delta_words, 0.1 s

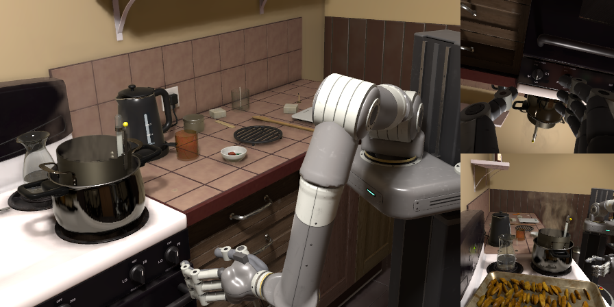R -88 712 1081, -69 17 70, -69 15 -71, 77, tips 0 -51 176, 30 49 178, 0 50 178, -30 49 178. Base. Camera 1575, -2 37 93, 100 5 0

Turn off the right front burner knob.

R right 20 up 5 near 18 tipaway 0 open 3t500498500i500501500m500501500r500501500
